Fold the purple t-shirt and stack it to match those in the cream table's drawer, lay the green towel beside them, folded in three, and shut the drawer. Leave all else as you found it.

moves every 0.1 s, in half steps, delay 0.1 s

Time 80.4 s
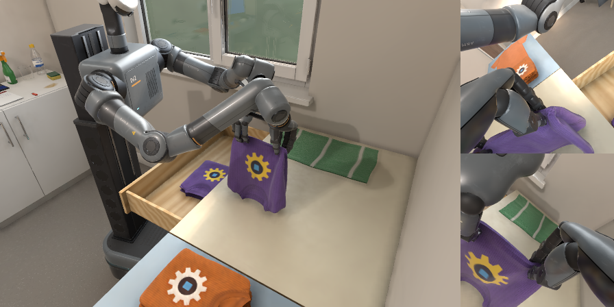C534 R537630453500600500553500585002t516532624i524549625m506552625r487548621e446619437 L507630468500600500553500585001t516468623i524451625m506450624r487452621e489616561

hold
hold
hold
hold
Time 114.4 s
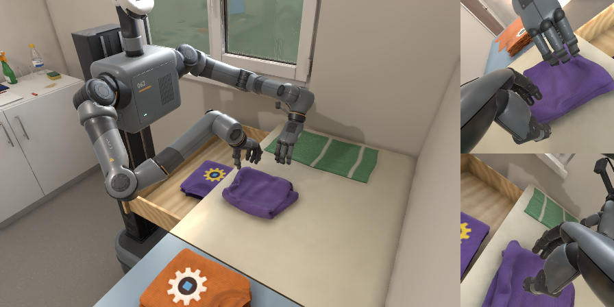C534 R510663479500600500565500576044t517516623i526577625m506577625r485577621e419642422 L548663487500600500546500589044t517483623i526423625m506423624r485423621e515624580

R504500538500492500500 L502500549499492502500 B506500482
R505498534500492500500 L503500544499492502500e489490543 B505500483
R502500530500492500500 L502500542500492500500 B505500485
R502500530500494500500 L500500538502494501500 B505500487
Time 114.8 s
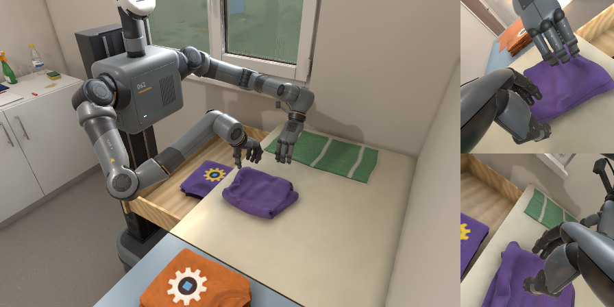C534 R511663479500600500565500576044t517516623i526577625m506577625r485577621e420642422 L548663488500600500545500589044t517483623i526423625m506423624r485423621e517623583

R504500527500494500500 L500500533502494501500 B504500490
R505500522500494500500 L503500528 B503500492
R503500518 L503500525500496500500 B502500494
R503498514501498498500 L502500520500496500500 B501500496
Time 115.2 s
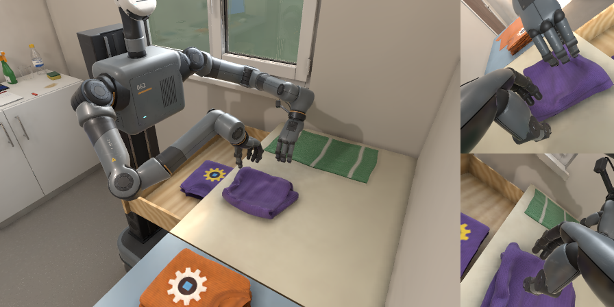C534 R512663481500600500564500577044t517516623i526577625m506577625r485577621e422642423 L549663489500600500544500590044t517483623i526423625m506423624r485423621e519622586

R504498509501498498500 L501500513
R502498508500496500500 L501500510500498500500
R501500506 L502498508
R502500504
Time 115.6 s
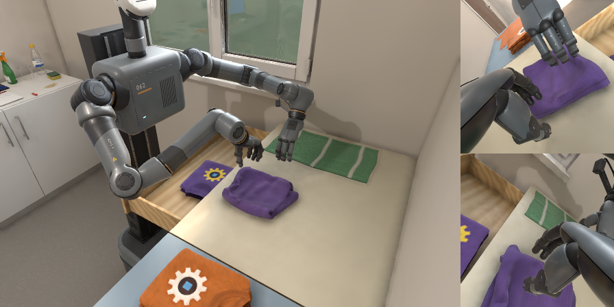C534 R512663482500600500563500578044t517516623i526577625m506577625r485577621e422642423 L549663491500600500543500590044t517483623i526423625m506423624r485423621e518621588

L502500501
hold
hold
hold
R503504507t500502500i500498500m500499500r500498500 L501504491t500498500i500501500r500502500
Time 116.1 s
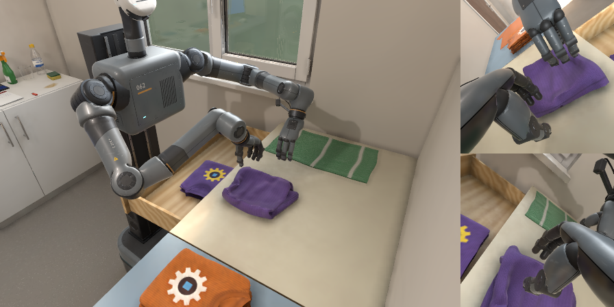C534 R512663483500600500562500578044t517516623i526577625m506577625r485577621e423642424 L550663492500600500543500591044t517483623i526423625m506423624r485423621e518621588

R508510517t500508499i500495499m500498499 L502510482t500491499i500505499m500502500
R513516525t500503500i500498500m500499500 L504516474t500498500i500501500m500501500
R515520529t500508499i500495499m500497499 L506522468t501491499i500505500m500503500
R516520531t500497500i500501500m500500501 L505522465t500503500i500499500m500501500
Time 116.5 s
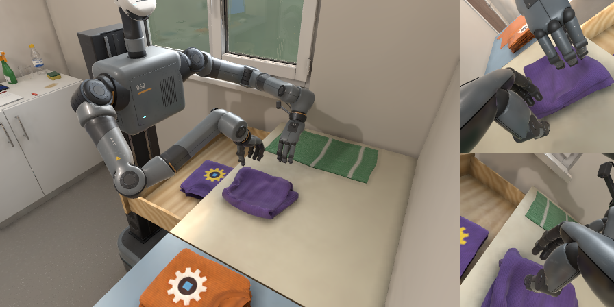C534 R514665486500600500562500578037t517521623i526574624m506575624r485575621e425642425 L550665489500600500542500591037t517478623i526426624m506424624r485424621e519623585

R516520531500502500500 L505522465
R515520533t500496501 L504522464t499505501i500498500
R514522530 L504522467
R511524524 L504524474
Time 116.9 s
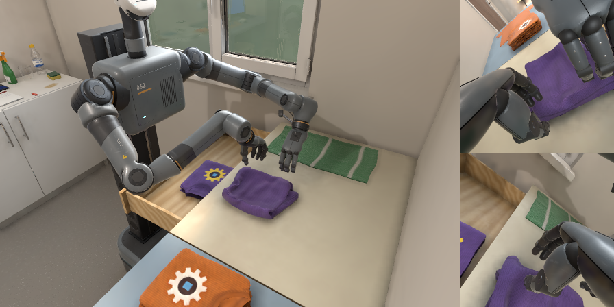C534 R518669493499600500563500578039t517519623i526574624m506575625r485575621e429643430 L551670481499600500542500591039t517480623i526425624m506425624r485425621e520626577

R508528517 L503530481
R504534509 L500534488
R501538506 L500538496
R499536502 L498536499
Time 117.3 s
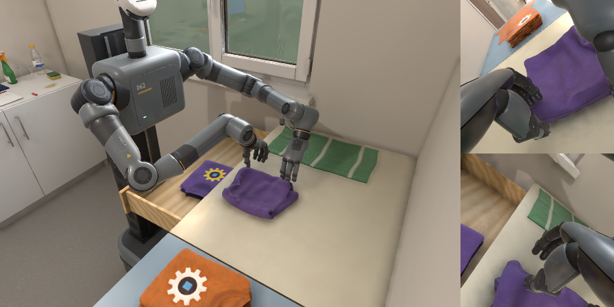C534 R520676497500600500563500578039t517519624i526574624m506575625r485575621e430645433 L552676477500600500542500591040t516481624i526425625m506425624r485425621e520628572

R500532500 L500532500
R500524500 L500524500
R500516500 L497516501
R498508499 L499508502
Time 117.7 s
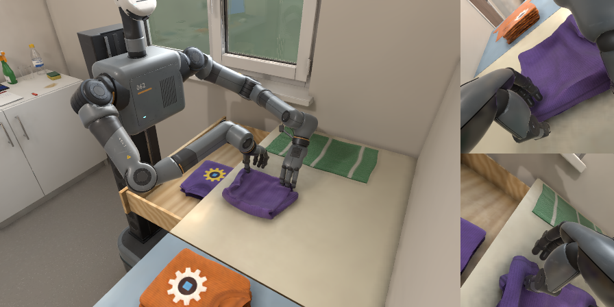C534 R520683497500600500563500578039t517519624i526574624m506575625r485575621e428646434 L552683476500600500542500591040t516481624i526425625m506425624r485425621e519631571

L500504500
hold
R500500500t500499500 Li500501500
hold
Rt500506500i500496501m500494500r500495500 Lt500494500i500505500m500504500r500505500
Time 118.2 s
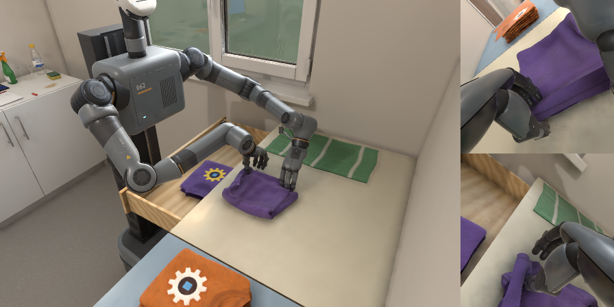C534 R519684497500600500563500578039t517519624i526574624m506575625r485575621e428647434 L552685476500600500542500591040t516481624i526425625m506425624r485425621e519631571

R498500499t500505500
Rt500505500i500495500m500494499r500495500 L498500499i500505500m500504500r500505500
R499500497t500505500i499493500m500494500r501494500 Lt500495500i500505500m500504500r500505500
R499500497i499493500m500494500r500494500 L499500497t500496500i500505500m500504500r500505500
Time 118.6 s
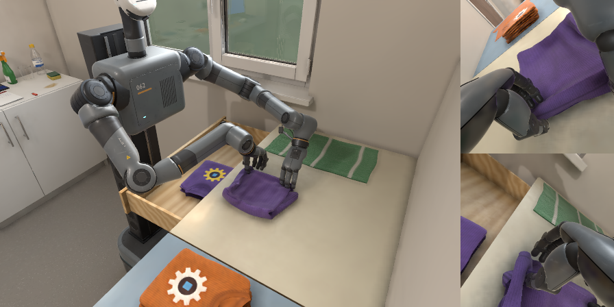C534 R519684497500600500563500578029t517524624i526570625m506569625r485570621e428647434 L552684476500600500542500591029t517475624i526430625m506429624r485430621e519631571

Rt500505500i499494500m500495500r501494500 L498500496t500496500i500505500m500504500r500505500
R498500499t500504500i499493500m500494500r501494500 Lt500496500i500505500m500504500r500505500
R497500498t500505500i499493500m500494500r501494500 L498500499t500495500i500505500m500504500r500505500
R498500496t500505500i499493500m500494500r501494500 L498500499t500495500i500505500m500504500r500505500
